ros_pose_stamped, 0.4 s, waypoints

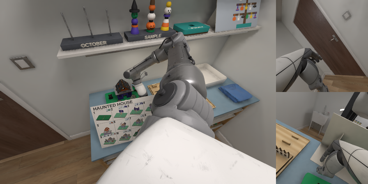R 325 -553 908, -17 -10 -98, -76 65 6, 8, tips 16 33 134, 17 68 135, 7 47 80, -11 43 71. L 520 354 1042, 46 0 -89, -89 1 -46, 104, tips 9 10 133, 25 -112 135, 6 -113 135, -11 -113 131. Base. Head -58 47. Camera 96 -69 1570, 36 -58 -73, -85 -53 0
right_pose: {position: {x: 0.3255, y: -0.5531, z: 0.9079}, orientation: {x: 0.418, y: -0.903, z: 0.012, w: 0.100}}
right_gripper: {position: 0.0078}
right_thumb: {thumb_x: 0.0157, thumb_y: 0.0331, thumb_z: 0.1344}
right_index: {index_x: 0.0169, index_y: 0.0675, index_z: 0.1352}
right_middle: {middle_x: 0.0071, middle_y: 0.0468, middle_z: 0.0800}
right_ring: {ring_x: -0.0106, ring_y: 0.0431, ring_z: 0.0709}
left_pose: {position: {x: 0.5203, y: 0.3536, z: 1.0423}, orientation: {x: -0.685, y: 0.688, z: -0.169, w: 0.169}}
left_gripper: {position: 0.1037}
left_thumb: {thumb_x: 0.0088, thumb_y: 0.0099, thumb_z: 0.1331}
left_index: {index_x: 0.0249, index_y: -0.1124, index_z: 0.1349}
left_middle: {middle_x: 0.0065, middle_y: -0.1126, middle_z: 0.1353}
left_ring: {ring_x: -0.0113, ring_y: -0.1131, ring_z: 0.1313}
base: {forward: 0.0000, left: 0.0000, turn_left: 0.000}
head: {pan: -1.014, tilt: 0.821}

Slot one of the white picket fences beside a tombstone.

right_pose: {position: {x: 0.2210, y: -0.6740, z: 0.9138}, orientation: {x: 0.422, y: -0.902, z: 0.005, w: 0.094}}
right_gripper: {position: 0.0077}
right_thumb: {thumb_x: 0.0159, thumb_y: 0.0332, thumb_z: 0.1338}
right_index: {index_x: 0.0168, index_y: 0.0674, index_z: 0.1352}
right_middle: {middle_x: 0.0070, middle_y: 0.0473, middle_z: 0.0794}
right_ring: {ring_x: -0.0106, ring_y: 0.0430, ring_z: 0.0710}
left_pose: {position: {x: 0.5202, y: 0.3534, z: 1.0423}, orientation: {x: -0.685, y: 0.688, z: -0.169, w: 0.169}}
base: {forward: -0.0001, left: 0.0000, turn_left: 0.000}
